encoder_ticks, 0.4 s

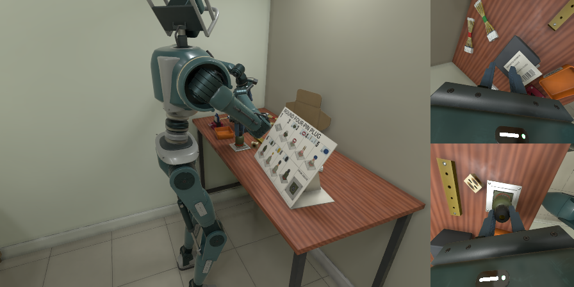R joints 48 -7 -78 87 -134 101 149, 322 121 88, 0 0 -100, -90 -43 0, 29. L joints 78 70 -91 115 -121 69 -13, 470 337 181, 39 10 -92, -82 -41 -39, 30. Torso joints 478. Base. Camera -174 -1050 674, 26 85 -46, 95 -31 -3
2594,1969,1157,3034,525,3200,3748,29,2931,2847,1009,3359,671,2837,1904,30,478,0,0,2048

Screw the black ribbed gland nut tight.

2617,1971,1133,3028,554,3185,3634,41,2932,2847,1009,3359,672,2837,1904,30,479,0,0,2048
